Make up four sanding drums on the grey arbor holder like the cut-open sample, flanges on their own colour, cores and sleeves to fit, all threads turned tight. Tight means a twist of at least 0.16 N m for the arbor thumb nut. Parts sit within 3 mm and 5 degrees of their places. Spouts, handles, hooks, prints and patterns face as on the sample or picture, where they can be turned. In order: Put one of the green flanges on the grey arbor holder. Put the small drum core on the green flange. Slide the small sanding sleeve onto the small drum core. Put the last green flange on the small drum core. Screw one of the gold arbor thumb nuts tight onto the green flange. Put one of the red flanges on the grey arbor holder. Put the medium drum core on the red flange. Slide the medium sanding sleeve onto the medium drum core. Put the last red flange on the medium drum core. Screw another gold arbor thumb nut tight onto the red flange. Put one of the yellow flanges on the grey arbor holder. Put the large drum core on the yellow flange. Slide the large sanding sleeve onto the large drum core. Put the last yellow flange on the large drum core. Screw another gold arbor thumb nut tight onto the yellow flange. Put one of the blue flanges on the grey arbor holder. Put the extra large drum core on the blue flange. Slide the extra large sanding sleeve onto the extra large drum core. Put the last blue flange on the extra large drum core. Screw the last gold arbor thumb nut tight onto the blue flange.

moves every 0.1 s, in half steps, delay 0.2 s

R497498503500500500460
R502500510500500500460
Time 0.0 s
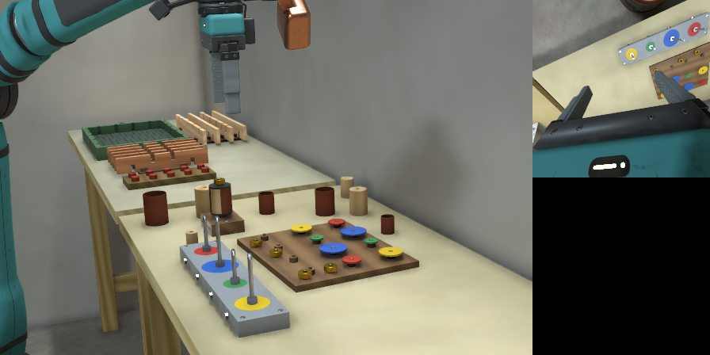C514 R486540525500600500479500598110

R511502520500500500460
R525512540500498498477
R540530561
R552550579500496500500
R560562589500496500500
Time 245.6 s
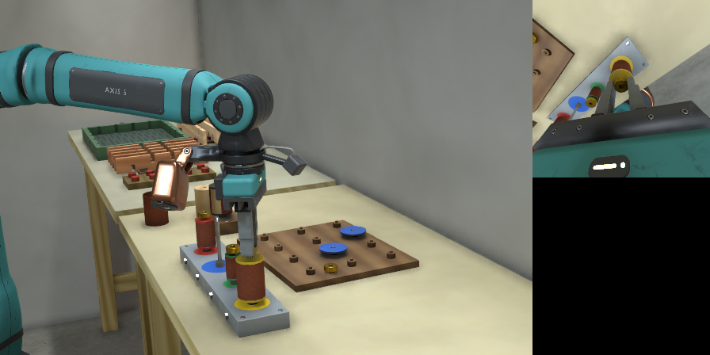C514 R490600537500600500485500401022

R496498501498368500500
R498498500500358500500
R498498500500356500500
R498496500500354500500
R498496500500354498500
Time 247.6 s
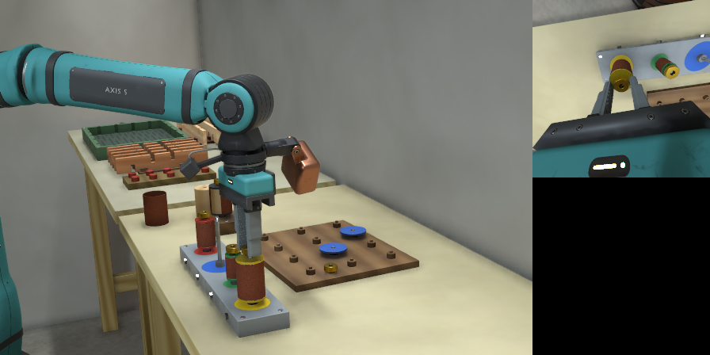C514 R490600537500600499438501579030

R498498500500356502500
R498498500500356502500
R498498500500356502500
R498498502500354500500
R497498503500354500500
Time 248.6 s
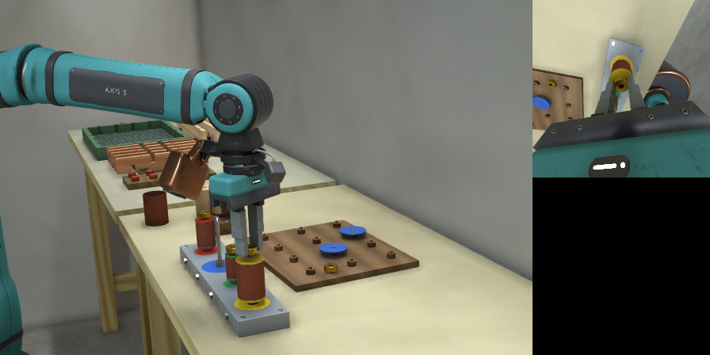C514 R490600537500600500428501431022

R498498500500646500500
R498498500500646500500
R498498500500646500500
R498498500500644500500
R498498500500646500500
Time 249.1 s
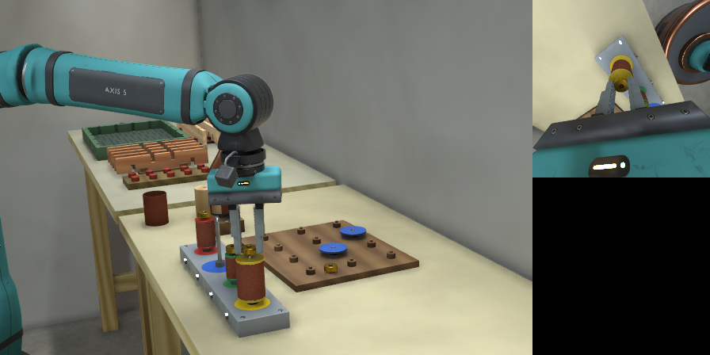C514 R490600537500600500403500524022

R498498500500646500500
R498498500502646500500
R498498500502644500500
R498498500502644500500
R498498500502644500500
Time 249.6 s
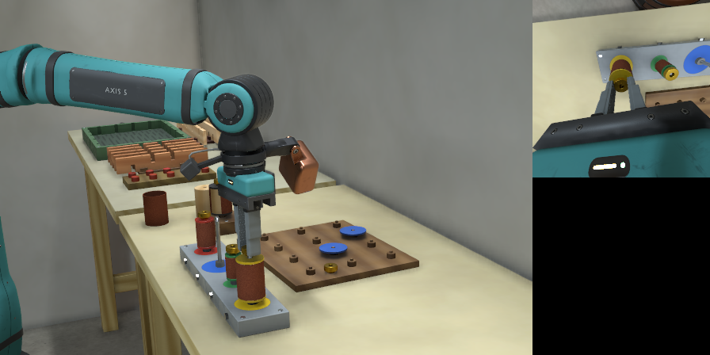C514 R490600537500600500472500596022

R498498500502646500500
R498498500500646498500
R498498500500646498500
R498498500500646498500
R498498500500646498500
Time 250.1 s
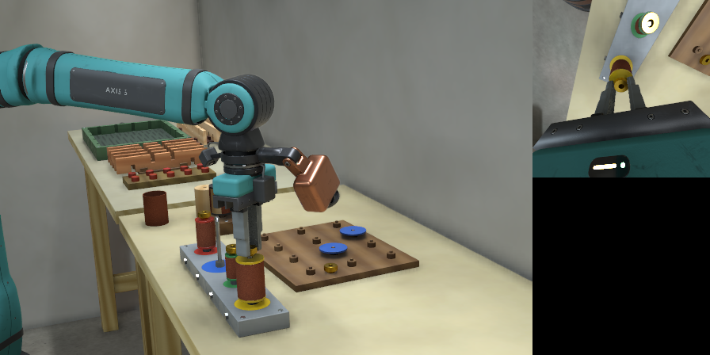C514 R490600537500600500569500573022

R498498500500646498500
R498498500500644498500
R498498500500644498500
R498498500500644498500
R498498500500646498500
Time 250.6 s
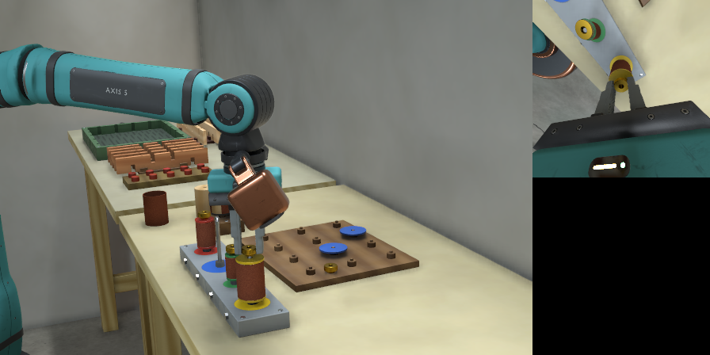C514 R490600537500600500597500477022

R498498500500646498500
R498498500500646500500
R498498500500646500500
R498498500500638500500
R498498500500598500500
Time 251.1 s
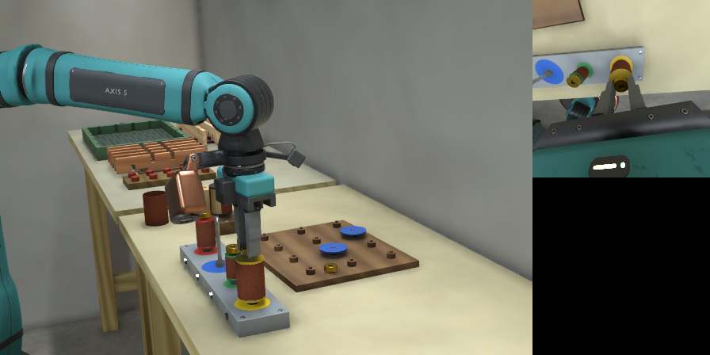C514 R490600537500600500529500404022

R498498500500554500500
hold
hold
hold
hold
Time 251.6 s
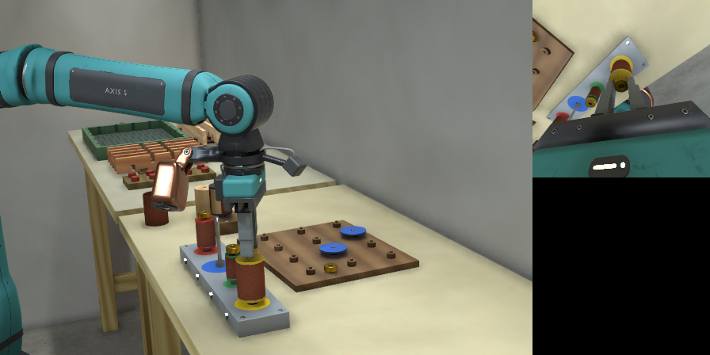C514 R490600537500600500485500401022

R498498500500454500510
R498498500500406500508
R498498500498370500500
R498496500498358498500
R496496501500356498500
R496496501500354498500
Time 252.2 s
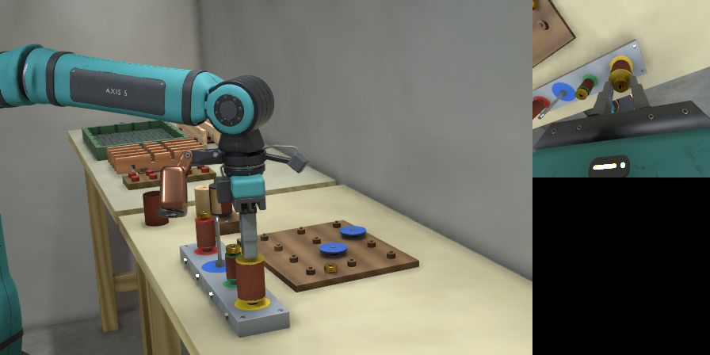C514 R490600537500600500535500406030

R498498502500354500500
R498498502498354500500
R498498502498354500500
R496498501500356498500
R496496501500356498500
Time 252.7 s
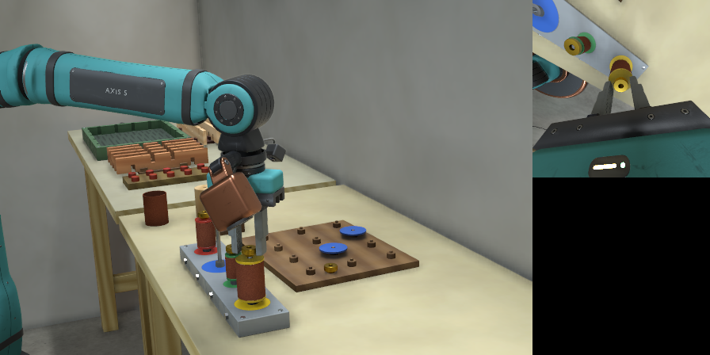C514 R490600537500600500599500483030

R498496500500356498500
R498496500500354500500
R498498502500354500500
R498498500500354500500
R498498500500354500500
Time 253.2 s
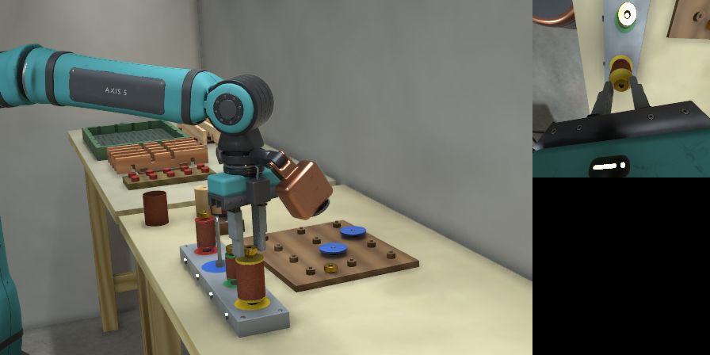C514 R490600537500600500564500577030

R496498501500354500500
R497498503500356500500
R498498502500356500500
R498496500500356500500
R498498500500354500500
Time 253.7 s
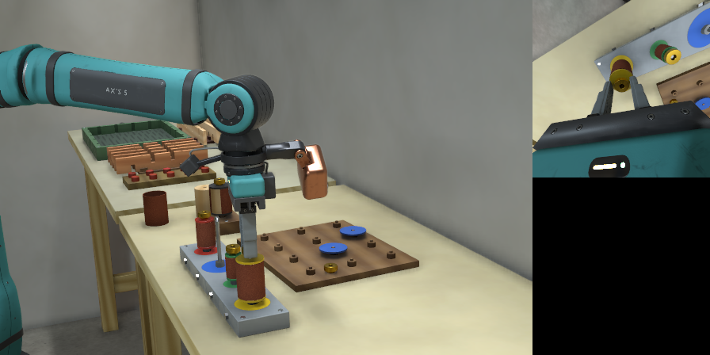C514 R490600537500600499466500594030

R498498500500354500500
R498498500500354500500
R498496500500356502500
R498496500500356502500
R498498502500354500500
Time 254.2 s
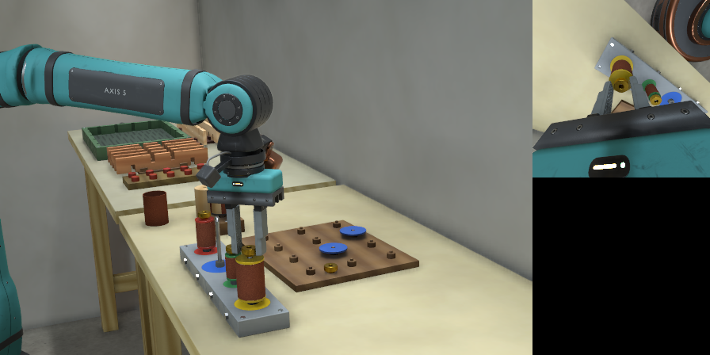C514 R490600537501600500402501517030

R498498502500354500500
R497498503500370500470
R496498501498448500500
R498498500498538500500
R498498500500606500500
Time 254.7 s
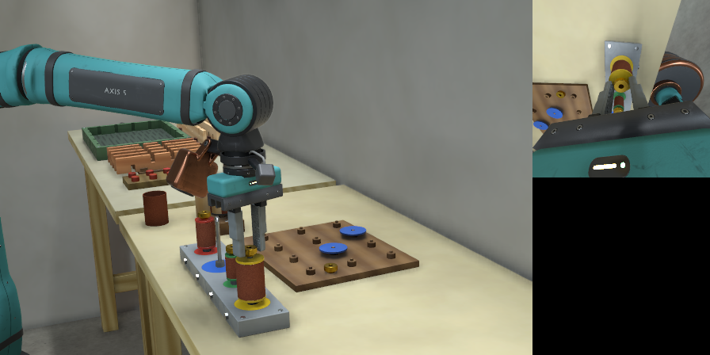C514 R490600537500600501432501427023

R498498500500636500500
R498498500500644500500
R498498500500644500500
R498498500500644500500
R498498500500646500500
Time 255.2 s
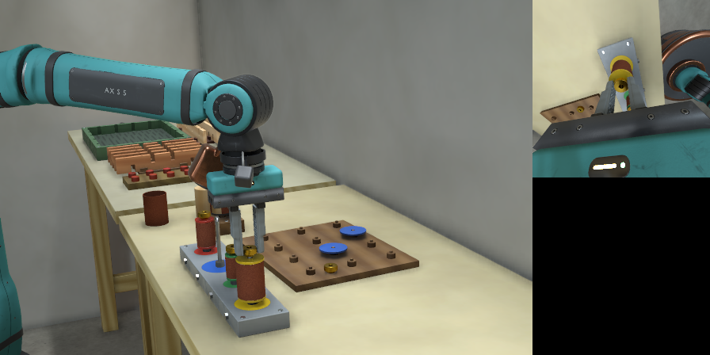C514 R490600537500600500400500493022

R498498500502646500500
R498498500502646500500
R498498500502646500500
R498498500502646500500
R498498500502644500500
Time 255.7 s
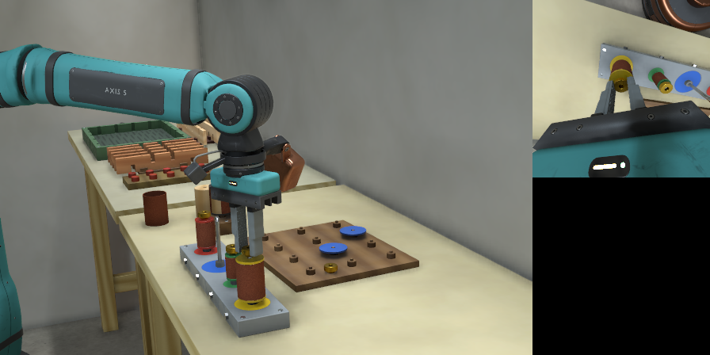C514 R490600537500600500444500583022

R498498500502644500500
R498498500502644498500
R498498500502646498500
R498498500502646498500
R498498500500646498500
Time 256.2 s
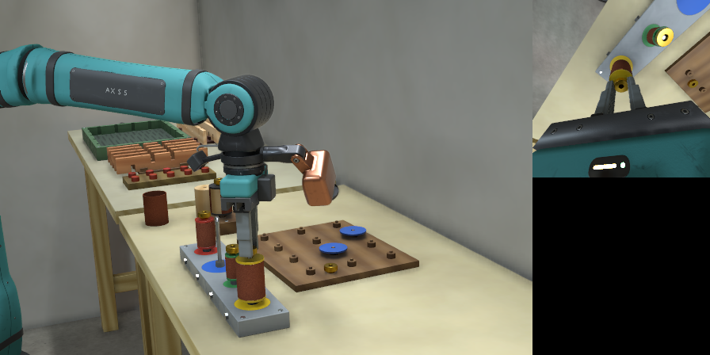C514 R490600537500600500543500590022

R498498500500646498500
R498498500500646498500
R498498498500646498500
R498498498500644498500
R498498498500644498500
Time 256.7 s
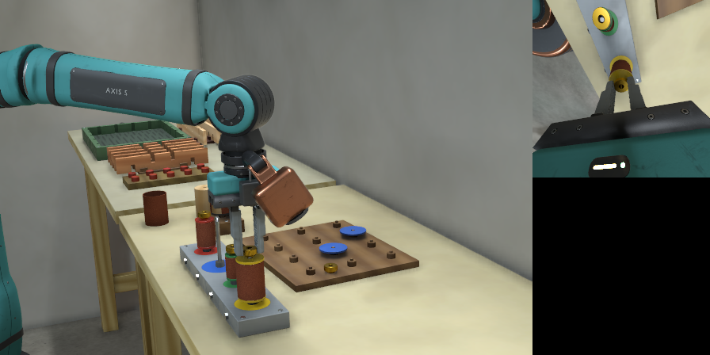C514 R490600538500600500600500508022

R498498498500644498500
R498498498500646498500
R498498498500646500500
R498498500500646500500
R498498500500638500500
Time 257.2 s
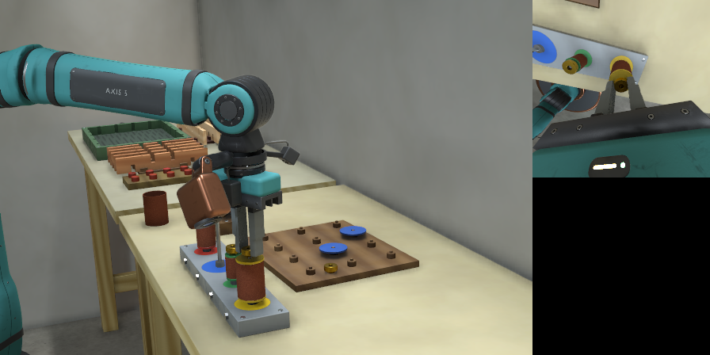C514 R490600537500600500557500418022

R498498500500598500500
R496498501500554500500
hold
hold
hold
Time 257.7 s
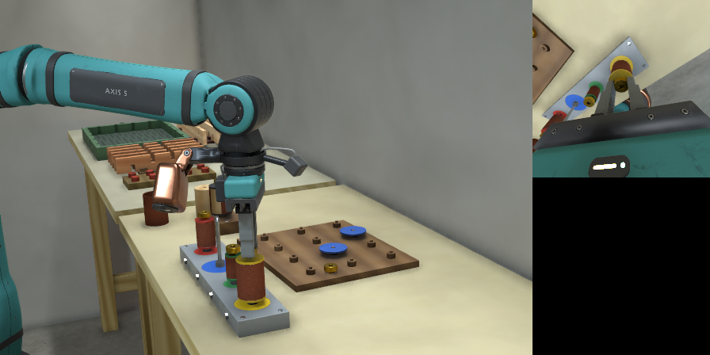C514 R490600537500600500487500401022

hold
R496498501498454500510
R496498501498406500508
R498498500498368500500
R498498500500358500500
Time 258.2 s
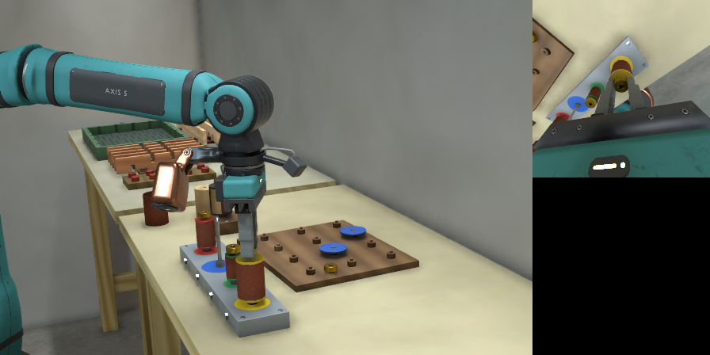C514 R490600537500600500497500400032

R498498500500356500500
R498498500500354500500
R498496502500354498500
R498496502500354498500
R497496503500354498500
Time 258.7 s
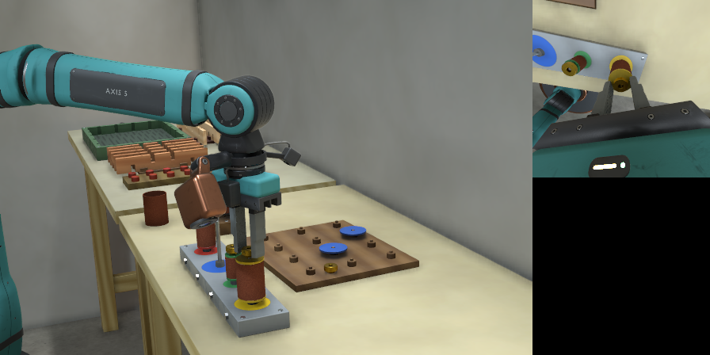C514 R490600537500600500583500445030

R496498501500354498500
R496498501500356498500
R498498500500356498500
R498498500498356500500
R498498500498354500500
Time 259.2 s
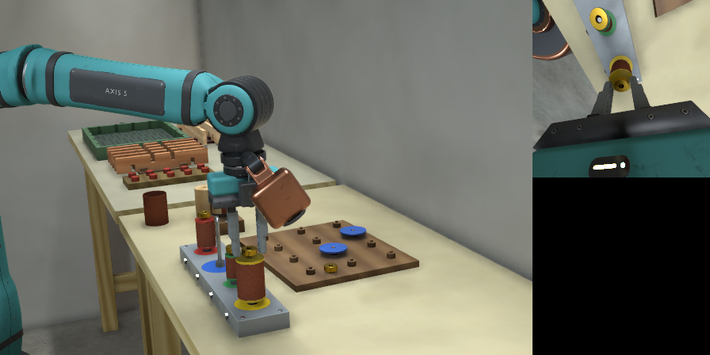C514 R490600537500600500590500544030

R498496500500354500500
R498496502500354500500
R498496502500354500500
R498498502500356500500
R496498501500356500500
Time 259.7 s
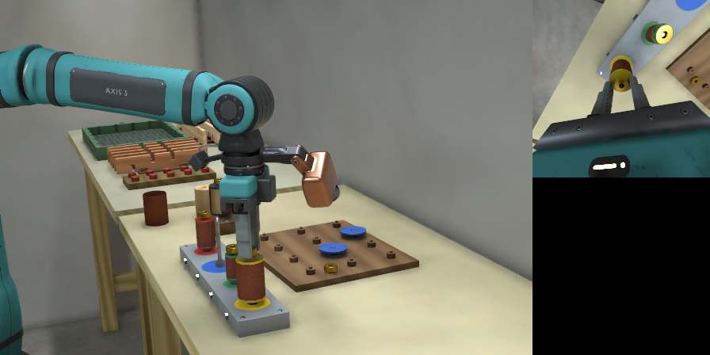C514 R490600537500600500507500600030

R496498501502356500500
R498498500500354500500
R498498500500354500500
R498498500500354500500
R498496500500354500500
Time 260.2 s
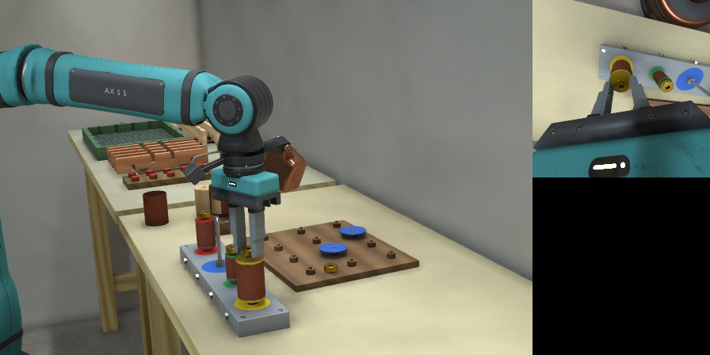C514 R490600537500600500417501556030

R498496500500354500500
R498498502498356500500
R498498502498356500500
R498498502498370500469
R498498500500446502500
